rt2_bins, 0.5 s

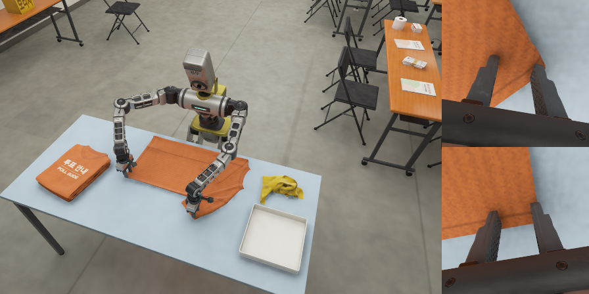R 499 -324 19, 0 0 -100, 100 0 0, 35. L 615 158 20, 0 0 -100, 100 -1 0, 37. Base. Camera 1389 557 1430, -66 -22 -72, -33 95 1

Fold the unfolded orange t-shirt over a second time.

0 128 128 123 128 128 128 175 128 128 124 128 128 128 176 128 128 128
